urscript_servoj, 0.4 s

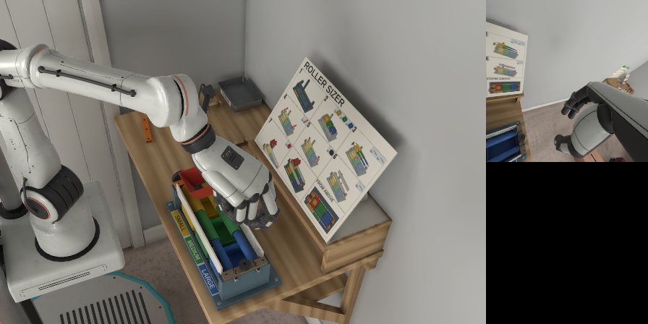R joints 46 -13 100 -19 66 -16, 419 -351 382, 0 0 -100, 67 -74 -1, 50, tips 22 30 177, 34 100 178, 9 102 178, -14 57 94, -30 55 85. Torso joints 454. Base. Camera 135 -995 1232, 28 65 -71, 92 -39 2
servoj([0.8097, -0.2183, 1.7424, -0.3294, 1.1453, -0.2844])
rq_move(161)
set_thumb([0.022, 0.030, 0.177])
set_index([0.034, 0.100, 0.178])
set_middle([0.009, 0.102, 0.178])
set_ring([-0.014, 0.057, 0.094])
set_little([-0.030, 0.055, 0.085])
set_torso([0.454])
set_base([0.000, 0.000, 0.0000])

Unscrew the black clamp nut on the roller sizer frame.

servoj([0.6453, -0.2122, 1.7930, -0.6728, 1.1918, 0.2700])
rq_move(182)
set_thumb([0.021, 0.032, 0.176])
set_index([0.034, 0.101, 0.177])
set_middle([0.009, 0.101, 0.178])
set_ring([-0.015, 0.057, 0.094])
set_little([-0.030, 0.056, 0.084])
